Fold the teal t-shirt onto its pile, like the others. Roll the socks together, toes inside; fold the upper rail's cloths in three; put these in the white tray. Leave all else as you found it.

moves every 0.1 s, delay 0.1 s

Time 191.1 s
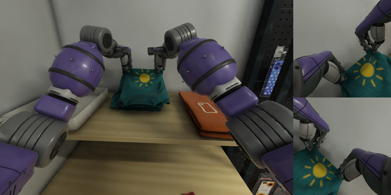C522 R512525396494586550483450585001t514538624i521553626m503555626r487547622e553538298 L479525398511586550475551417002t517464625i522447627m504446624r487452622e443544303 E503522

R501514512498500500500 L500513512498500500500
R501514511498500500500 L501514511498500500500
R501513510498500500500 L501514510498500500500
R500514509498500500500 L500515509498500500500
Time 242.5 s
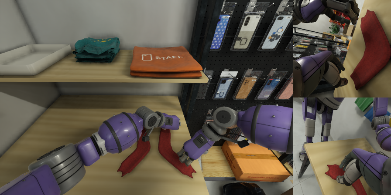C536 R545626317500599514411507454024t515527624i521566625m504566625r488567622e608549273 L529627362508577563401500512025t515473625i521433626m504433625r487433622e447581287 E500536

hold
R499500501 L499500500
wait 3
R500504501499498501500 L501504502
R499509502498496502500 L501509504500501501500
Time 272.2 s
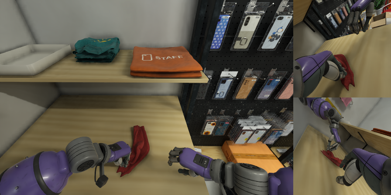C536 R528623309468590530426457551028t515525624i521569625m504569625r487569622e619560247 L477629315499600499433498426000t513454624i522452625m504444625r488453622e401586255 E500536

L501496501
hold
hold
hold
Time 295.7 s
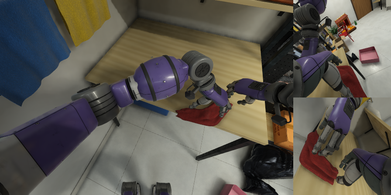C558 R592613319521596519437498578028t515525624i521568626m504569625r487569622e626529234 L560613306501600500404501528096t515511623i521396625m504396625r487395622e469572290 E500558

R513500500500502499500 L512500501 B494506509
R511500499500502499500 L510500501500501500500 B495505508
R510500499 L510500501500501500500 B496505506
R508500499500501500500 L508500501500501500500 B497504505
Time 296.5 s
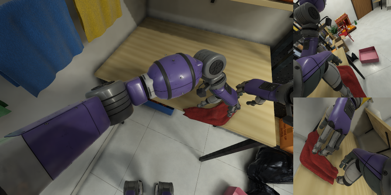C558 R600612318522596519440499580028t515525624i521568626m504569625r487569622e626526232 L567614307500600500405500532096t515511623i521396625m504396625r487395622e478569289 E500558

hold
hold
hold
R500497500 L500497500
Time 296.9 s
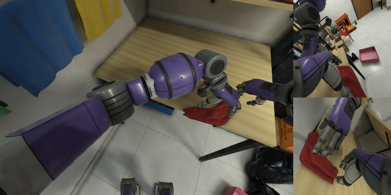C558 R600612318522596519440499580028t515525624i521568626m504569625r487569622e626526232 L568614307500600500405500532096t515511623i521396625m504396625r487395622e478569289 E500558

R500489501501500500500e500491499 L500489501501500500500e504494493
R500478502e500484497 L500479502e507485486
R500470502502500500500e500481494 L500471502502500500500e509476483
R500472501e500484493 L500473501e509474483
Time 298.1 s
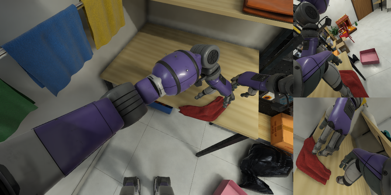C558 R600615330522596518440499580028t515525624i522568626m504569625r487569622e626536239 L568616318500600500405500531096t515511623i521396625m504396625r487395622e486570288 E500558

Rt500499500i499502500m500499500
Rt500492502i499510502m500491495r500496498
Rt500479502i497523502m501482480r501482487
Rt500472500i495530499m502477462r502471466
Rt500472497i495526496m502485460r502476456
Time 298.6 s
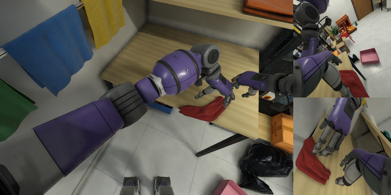C558 R600615330522596518440499580037t515516626i520580628m504558617r488562618e625536239 L568616318500600500405500531096t515511623i521396625m504396625r487395622e486570288 E500558

Rt500481496m501496475r501491461
Rm500499490r500502481
Rm500500495r500501492
Rt500499500r500500497
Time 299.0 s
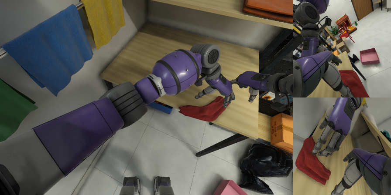C558 R600615330522596518440499580070t515489623i515604624m506544578r490540569e625536239 L568616318500600500405500531096t515511623i521396625m504396625r487395622e486570288 E500558

hold
Rm500500499
hold
Rt500501500i500499500
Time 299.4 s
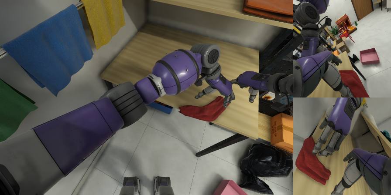C558 R600615330522596518440499580071t515488623i515604624m506544575r490540566e625536239 L568616318500600500405500531096t515511623i521396625m504396625r487395622e486570288 E500558

R498501498500498498500t500506501i500494501 L499500501
R496502495501496495500t500511501i500489501 L498500502500499500500
R494503490501493491500t500515501i500491500 L496500504500498500500e494498505
R491504486501490487500t500513501 L495500506500497499500e492498506
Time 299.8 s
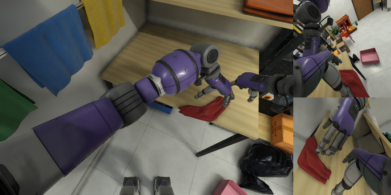C558 R600615328526594520437501577057t515496624i515593627m506544575r490540566e626536239 L567616319500600500405500531096t515511623i521396625m504396625r487395622e485570288 E500558

R490505484500489485500t500512500i500493499 L494500507500497499500e491498506
R489506483500488485500t500511500i500491500 L495500506499497499500e492499505
R489506484500488486500t500504500i500491500 L495500506500497500500e492499506
R488507483501488486500t500503500i500496500 L497498506500497499500e493498505
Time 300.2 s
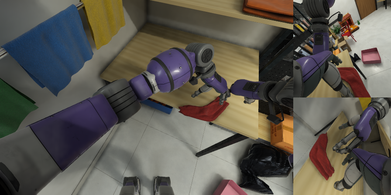C558 R597617323541587526427515566037t515511625i515583626m506544575r490540566e626534238 L564617321501600499404501527096t515511623i521396625m506397625r488397623e482570290 E500558

R486509480500487485500 L497497509500496499500m498497500r499498499e494497505
R484510479500486484500t501511499i502491499m500500498r500500498 L499494509499496498500m497491498e496495505
R487507484501487484500t500501500i500500499m501500500r501500500 L498498506499497499500m497491498e495497505
R489507484501488484500t500499500i500501500m500500501 L495499507500496500500m498497499e493497505
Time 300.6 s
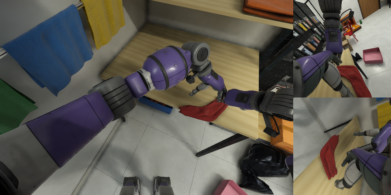C558 R592620315554576536421532551026t515518624i516575625m506544573r490540565e626535238 L563616325502600500403502523096t515511623i521396625m505395625r487395621e478569293 E500558

R490507485501488485500m500500501r500500501 L495500506500496500500m499500500r501500500e493498504
R489507485501488485500t500499500 L495500506500497500500m500502500e493497504
R489508486501488485500 L495501506499497499500e493498505
R488508487500488485500 L494501507500497499500e492498505
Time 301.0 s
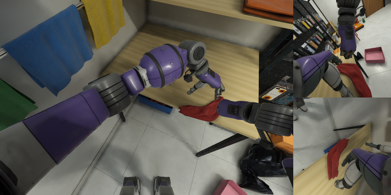C558 R588622309562563547421549538032t515514624i515579625m506544574r490540566e625541238 L560616327503600499402503518096t515511623i521396625m504395625r488395621e475568295 E500558

R488509489500488485500 L495500506500498500500e493497504
R488510489501488485500 L495501506500497500500e494497504
R487510490501488485500 L494501506500497499500e493498504
R486510491501489485500 L494500507500497499500e492497504
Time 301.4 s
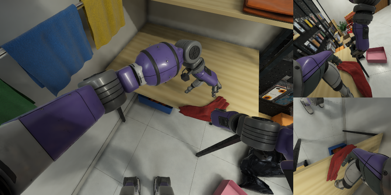C558 R583625305565550557427563527032t515514624i515579625m506544574r490540566e624547237 L558617329503600499401503514096t515511623i521396625m504396625r488395621e473567296 E500558

R485512492500489485500 L494501507500497499500e493497504
R484513492500489486500 L494502507500497500500e493498504
R482514493501488486500 L494500508500497499500e493497503
R481516494501488485500 L493502508500497499500e493497503
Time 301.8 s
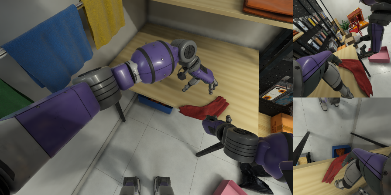C558 R577630302563536568438577516032t515514624i515579625m506544574r490540566e620559237 L556617332504600500401504510096t515511623i521396625m504396625r488395621e470566297 E500558

R480516497501488485500 L493501508500497499500e492497503
R479516498500489486500 L494502507499497499500e493498503
R479517499500488485500 L494502508500497499500e493498503
R479517501500488485500 L493501508500497499500e493497503
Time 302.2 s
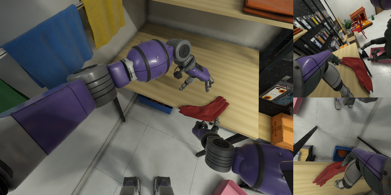C558 R567637302556521580456590507032t515514624i515579625m506544574r490540566e611574237 L553618336506600499400506505096t515511623i521396625m504396625r488395621e466565299 E500558

R478518502501488486500 L493502507500497499500e493497503
R477518502501489486500 L494502507500497499500e493497503
R478518502500489486500 L493502508500497499500e494497503
R478518502500488486500 L494502508500497499500e494497502
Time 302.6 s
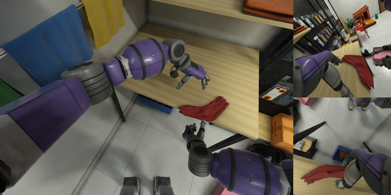C558 R558643303546510588473596503032t515514624i515579625m506544574r490540566e604582238 L551618339507600500400507501096t515511623i521396625m504396625r488395621e464564300 E500558

R478518503500488485500 L493502508500496499500e494498502
R478518502501488486500 L494502507500496499500
R482514502501490488500 L494501506
R486511501500492491500 L496501505500499500500
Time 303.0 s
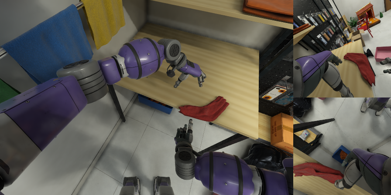C558 R549650304532501595493600501032t515514624i515579625m506544574r490540566e595590241 L548619342509600500400509496096t515511623i521396625m504396625r488395621e461563301 E500558

R492506501500495494500 L498501503500499500500
R496503500
hold
hold
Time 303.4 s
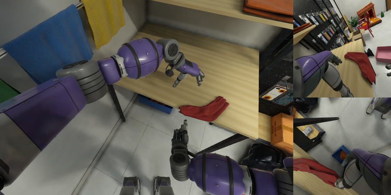C558 R545652304526499597501600501032t515514624i515579625m506544574r490540566e591593242 L547619343509600500400509495096t515511623i521396625m504396625r488395621e461563301 E500558

hold
hold
R501500500
R502501500
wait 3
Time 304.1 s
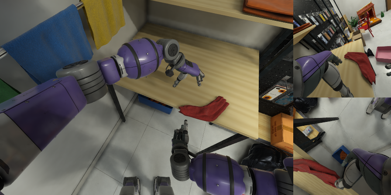C558 R546652304526499597500600501032t515514624i515579625m506544574r490540566e591592241 L547619343509600500400509495096t515511623i521396625m504396625r488395621e461563301 E500558

hold
Re498503487
Re495506476
Re493506471
Re491506472
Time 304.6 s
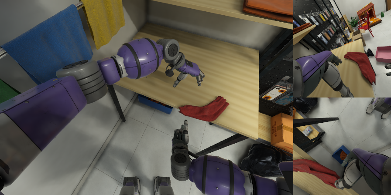C558 R546652304526499596500600501032t515514624i515579625m506544574r490540566e590593237 L547619343509600500400509495096t515511623i521396625m504396625r488395621e461563301 E500558

Re490505473
Re489505473
R500499500500500500500
Re496502492
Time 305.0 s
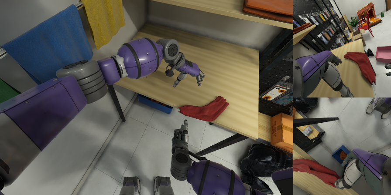C558 R546652304526499596500600501032t515514624i515579625m506544574r490540566e586596225 L547619343509600500400509495096t515511623i521396625m504396625r488395621e461563301 E500558

hold
hold
hold
R501501504
R501501509
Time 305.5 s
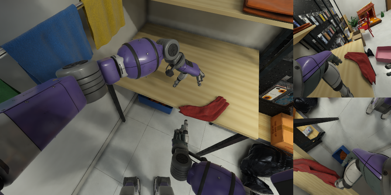C558 R546652304526499597500600501032t515514624i515579625m506544574r490540566e585596223 L547619343509600500400509495096t515511623i521396625m504396625r488395621e461563301 E500558

R502500516
R502500520
R503500522
R503501521
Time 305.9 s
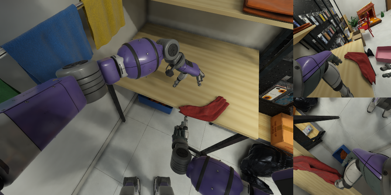C558 R547652310526499596500600501032t515514624i515579625m506544574r490540566e584597227 L547619343509600500400509495096t515511623i521396625m504396625r488395621e461563301 E500558

R503501516
R502500512
R502500510
R502500510
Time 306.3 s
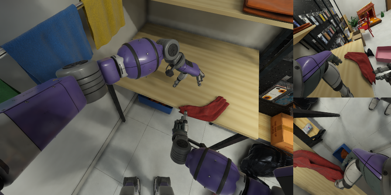C558 R548652317526499596500600501032t515514624i515579625m506544574r490540566e584597231 L547619343509600500400509495096t515511623i521396625m504396625r488395621e461563301 E500558

R502500508
R502500505
hold
R501500501
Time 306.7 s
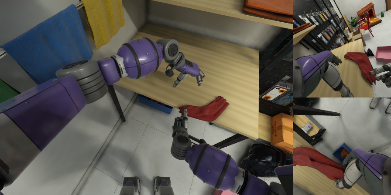C558 R549652321526499596500600501032t515514624i515579625m506544574r490540566e584597233 L547619343509600500400509495096t515511623i521396625m504396625r488395621e461563301 E500558

hold
hold
R500499500t500503500i500497500
R499498500499500500500t500506500i500495500
R499497499i500495500
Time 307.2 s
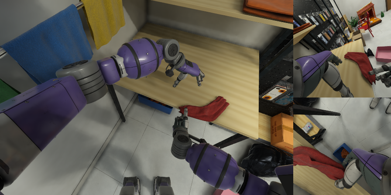C558 R549652321526499597500600500030t515516624i515577626m506544574r490540566e584597233 L547619343509600500400509495096t515511623i521396625m504396625r488395621e461563301 E500558

R500497499t500505500i500495500
R500498499t500504500i500495500
R500498500t500504500i500495500
Rt500504500i500495500
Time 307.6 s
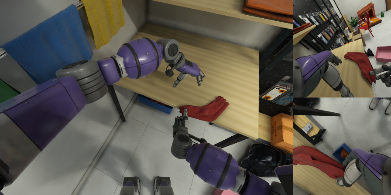C558 R548651320526500597500600500021t515522625i515571626m506544574r490540566e584597233 L547619343509600500400509495096t515511623i521396625m504396625r488395621e461563301 E500558

R500499500t500504500i500494500
Rt500505500i500494500
Rt500505500i500494500
Rt500505500i500494500
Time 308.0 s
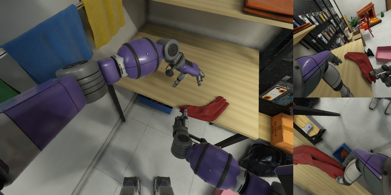C558 R548651320526500596500600500011t515528625i516564626m506544574r490540566e584597233 L547619343509600500400509495096t515511623i521396625m504396625r488395621e461563301 E500558

Rt499505500i500494500
Rt499505500i500494500
Rt500505500i501494500
Rt500505500i501493500
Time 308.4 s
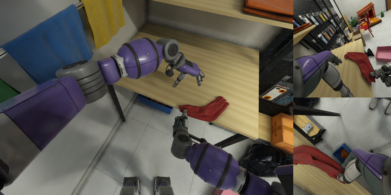C558 R548651320526500597500600500003t515533625i516557626m506544574r490540566e584597233 L547619343509600500400509495096t515511623i521396625m504396625r488395621e461563301 E500558

Rt500505500i501493499
Rt500505500i501494499
Rt500506499i501494498
Rt500508499
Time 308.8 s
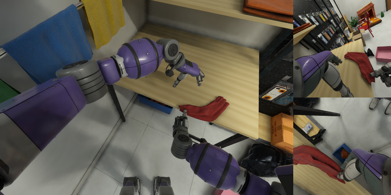C558 R548651320526500597500600500000t515536625i517553626m506544574r490540566e584597233 L547619343509600500400509495096t515511623i521396625m504396625r488395621e461563301 E500558

Rt500507498
Rt502521493i503484493m500500498r500500498
Rt503532487i505473487m500500497r500500497
Rt504538483i507467482m500500497r500500497
R500500500500500501500m500500497r500500497
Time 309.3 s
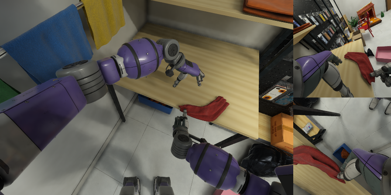C558 R548651320526500597500600500000t515536626i517551625m506544573r490540565e584597233 L547619343509600500400509495096t515511623i521396625m504396625r488395621e461563301 E500558

R500499500501500504500m500500497r500500497
R500499500502500508500i507467481m500500497r500500497
R500498499503500512500m500500497r500500497
R501498499504500515500m500500497r500501497
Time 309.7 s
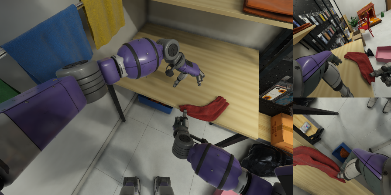C558 R548651321526500596495600501000t515537626i517552626m506544569r490540561e585597232 L547619343509600500400509495096t515511623i521396625m504396625r488395621e461563301 E500558

R502498500505499516500m500500497r500501497
R501498500505499518500t504536483m500500497
R500498499505500518500m500500497r500501498
R501497499505500518500m500501498
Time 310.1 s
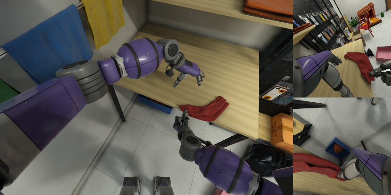C558 R549650320526500597471596507000t515538625i517552626m506544565r490541557e590594229 L547619343509600500400509495096t515511623i521396625m504396625r488395621e461563301 E500558

R501497499505499518500r500502499
R501497500505499518500m500501499
R501498500505500518500
R501498500504500516500
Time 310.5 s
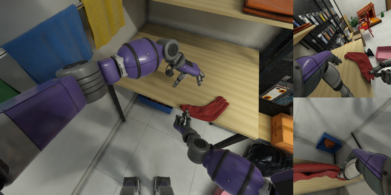C558 R549648320525500597447584514000t515538625i517552626m506545563r490543556e593592224 L547619343509600500400509495096t515511623i521396625m504396625r488395621e461563301 E500558

R500499499502500510500
hold
R500500500501500500500
R500500501
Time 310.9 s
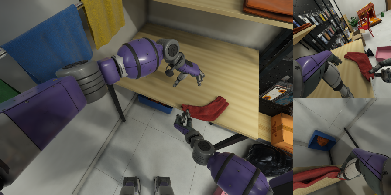C558 R549648320526501597435574516000t515538625i517552626m506545562r490543556e592591221 L547619343509600500400509495096t515511623i521396625m504396625r488395621e461563301 E500558

hold
hold
hold
hold
Re496502495
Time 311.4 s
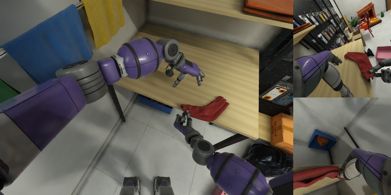C558 R549648320525500597435574517000t515538625i517552626m506545562r490543556e592592220 L547619343509600500400509495096t515511623i521396625m504396625r488395621e461563301 E500558

Re485506485
Re477509477
Re473509477
Re475508481
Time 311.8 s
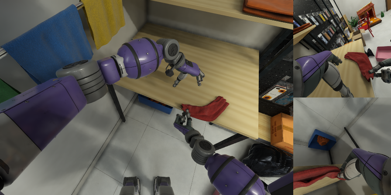C558 R549648320525500597435574517000t515538625i517552626m506545562r490543556e586594215 L547619343509600500400509495096t515511623i521396625m504396625r488395621e461563301 E500558

Re477506484
Re479506487
Re481505489
Re483504492
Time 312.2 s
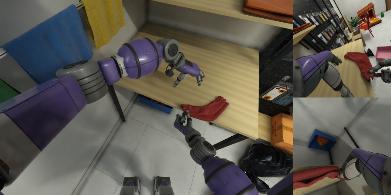C558 R549648320525500597435574517000t515538625i517552626m506545562r490543556e577597208 L547619343509600500400509495096t515511623i521396625m504396625r488395621e461563301 E500558

Re486502494
hold
hold
hold
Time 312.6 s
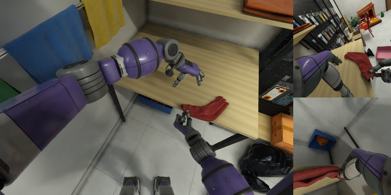C558 R549648320525500597435574517000t515538625i517552626m506545562r490543556e572598206 L547620343509600500400509495096t515511623i521396625m504396625r488395621e461563301 E500558

hold
R500499500501500505500
R500499500502500510500
R501499499504500514500
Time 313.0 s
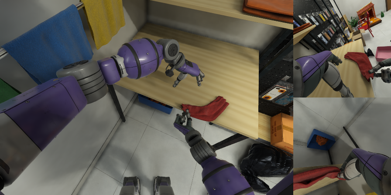C558 R549648320525500597430569518000t515538625i517552626m506545562r490543556e572598206 L547619343509600500400509495096t515511623i521396625m504396625r488395621e461563301 E500558

R501499499505500517500
R500498499505500518500
R501498500505499518500
R501499500505499519500
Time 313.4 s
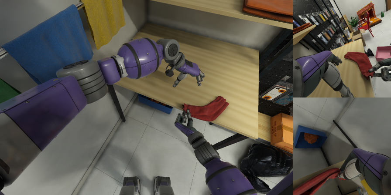C558 R549647320525500597417551522000t515538625i517552626m506545562r490543556e573597206 L547619343509600500400509495096t515511623i521396625m504396625r488395621e461563301 E500558

R501498500505500519500e506500504
R501498499504500518500
R501498499505500518500
R501498500505499518500
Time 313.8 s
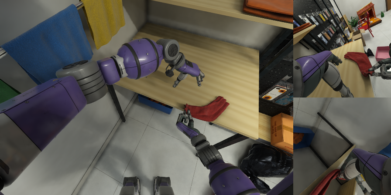C558 R550646319525501597406525524000t514538625i517552626m506545562r490543556e575597207 L547619343509600500400509495096t515511623i521396625m504396625r488395621e461563301 E500558

R500498500505499518500
R501498500505500519500
R501499500505500519500
R501499499505500518500
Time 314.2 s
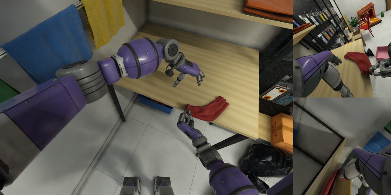C558 R550646319525500597403498525000t514538625i517552626m506545562r490543556e575598209 L547619343509600500400509495096t515511623i521396625m504396625r488395621e461563301 E500558

R501499499505500518500
R501499499504500518500
R502499499504500519500
R502499500505500518500
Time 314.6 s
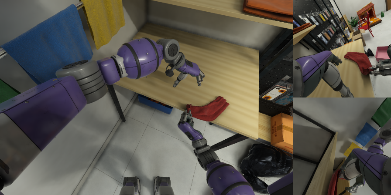C558 R551645319524501597407470523000t514538625i517552626m506545562r490543556e573599213 L547619343509600500400509495096t515511623i521396625m504396625r488395621e461563301 E500558

R502499500505500518500
R502499499505500518500
R502499499505499518500
R502499500505500518500
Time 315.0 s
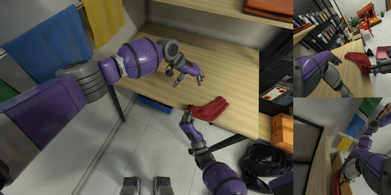C558 R552645319524500597419445520000t513538625i517552626m506545562r490543556e570601218 L547619343509600500400509495096t515511623i521396625m504396625r488395621e461563301 E500558

R501499500504500519500
R501499499504500519500
R502499499505500519500
R502499499504500518500
